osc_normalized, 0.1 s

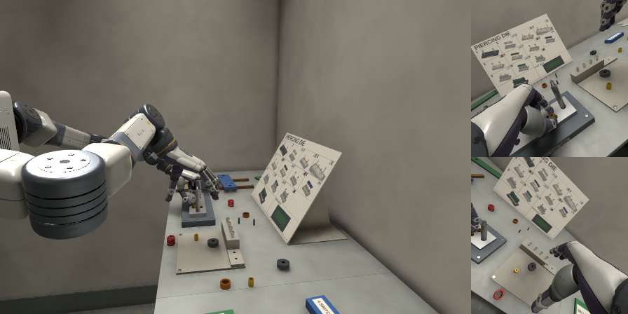R 564 17 942, 0 0 -100, 100 9 0, 96, tips 15 -12 123, 21 106 124, 4 106 125, -13 107 122, -28 104 102. L 570 244 835, 13 -31 -94, -97 15 -19, 1, tips 16 -35 123, 16 -58 125, 7 -45 63, -11 -43 56, -22 -42 51. Base. Camera 555 -724 1209, 16 96 -22, 99 -17 0

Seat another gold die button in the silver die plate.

[0.000, 0.000, 0.000, 0.000, 0.000, 0.000, -1.00, 0.000, 0.000, 0.000, 0.000, 0.000, 0.000, 0.000, 0.000, 0.000, 0.000, 0.000, 0.000, 0.000, 0.000, 0.000, 0.005, -0.006, 0.001, 0.046, 0.050, -0.001, 0.99, 0.000, 0.000, 0.000, 0.000, 0.000, 0.000, 0.000, 0.000, 0.000, 0.000, 0.000, 0.000, 0.000, 0.000, 0.000, 0.000, 0.000, 0.000]
